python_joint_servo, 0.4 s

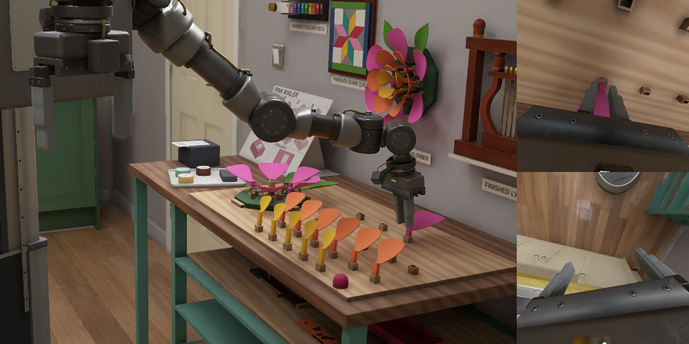R joints 124 36 -118 108 -75 24 159, 505 -278 1260, 0 0 -100, 0 100 0, 110. L joints 30 34 36 44 -16 -78 32, 480 727 909, 8 14 -99, -89 46 0, 22. Torso joints 928. Base. Camera 1203 -893 1432, -57 79 -23, 81 59 2
right.servo_j([2.164, 0.621, -2.054, 1.889, -1.311, 0.413, 2.776])
right.gripper.move(0.110)
left.servo_j([0.525, 0.588, 0.621, 0.763, -0.278, -1.362, 0.558])
left.gripper.move(0.022)
torso.move(0.928)
base.move(0.000, 0.000, 0.000)

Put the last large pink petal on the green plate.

left.servo_j([0.528, 0.591, 0.619, 0.746, -0.278, -1.344, 0.551])
